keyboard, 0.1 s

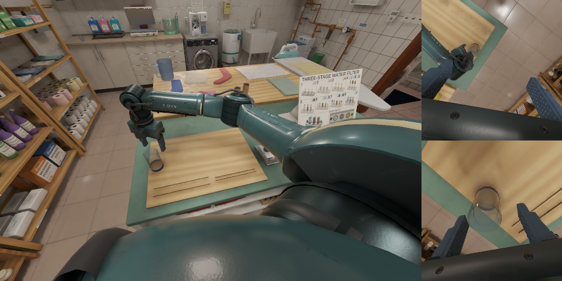R -227 423 383, -1 100 0, 95 1 -32, 72. L -242 -6 222, 0 100 0, -82 0 -57, 110. Base. Head -34 46. Camera 564, 0 72 70, 100 0 0

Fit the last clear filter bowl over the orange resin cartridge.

B 3 9 -0.1
